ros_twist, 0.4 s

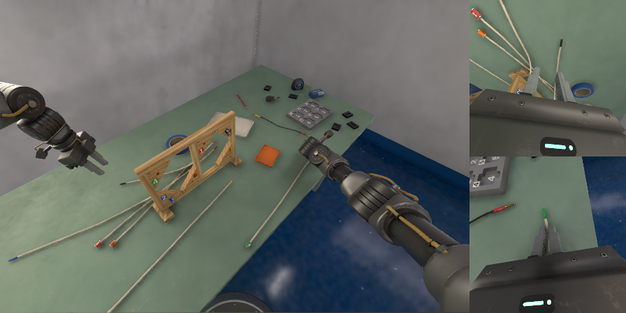R 752 -381 16, 55 -45 -70, -63 -78 0, 7. L 551 459 164, 3 -27 -96, 100 10 0, 32. Base. Head 0 50. Camera 127 0 724, 64 0 -76, 0 -100 0

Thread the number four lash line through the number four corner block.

right_twist: {linear: {x: 0.000, y: 0.000, z: 0.000}, angular: {x: 0.00, y: 0.00, z: 0.00}}
right_gripper: {position: 0.000}
left_twist: {linear: {x: 0.000, y: 0.001, z: 0.002}, angular: {x: 0.00, y: 0.00, z: 0.00}}
left_gripper: {position: 0.032}
cmd_vel: {linear: {x: 0.000, y: 0.000}, angular: {z: 0.000}}
head: {pan: 0.00, tilt: 0.00}
